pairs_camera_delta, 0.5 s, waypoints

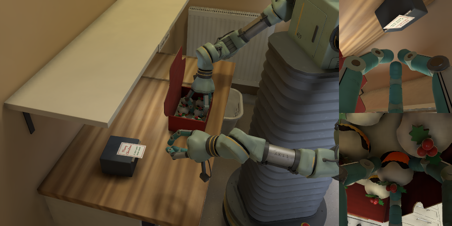R 127 -8 1335, -8 91 40, 97 17 -20, 43, tips 0 -30 146, 25 14 146, -26 15 146. L 9 106 1004, -73 9 67, -54 53 -65, 8, tips 0 12 147, 10 -6 147, -10 -5 147. Base. Camera 886, 1 -77 -64

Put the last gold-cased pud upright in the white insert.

R: position x=+0 y=+0 z=+0 rotation rx=-0.1 ry=+0.0 rz=+0.4 grip=+7 thumb thumb_x=+0 thumb_y=-4 thumb_z=+0 index index_x=+3 index_y=+1 index_z=+0 middle middle_x=-2 middle_y=+2 middle_z=+0 | L: position x=+0 y=-1 z=+0 rotation rx=-0.9 ry=-0.1 rz=+0.0 grip=+1 thumb thumb_x=+0 thumb_y=+0 thumb_z=+0 index index_x=+0 index_y=-1 index_z=+0 middle middle_x=+0 middle_y=+0 middle_z=+0
